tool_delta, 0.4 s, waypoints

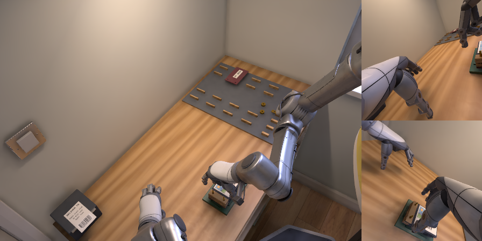R 52 851 438, 0 100 0, -78 0 62, 62, tips 10 0 135, 20 102 136, 5 53 108, -11 44 71. L -144 889 400, 6 94 33, 24 31 -92, 104, tips 9 10 133, 25 -112 135, 6 -113 135, -11 -113 131. Base. Camera 956, -6 75 66, 100 9 0

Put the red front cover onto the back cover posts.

R500500500500500500542t499490499i506511499m501560527r499500500 L500500500500500500500
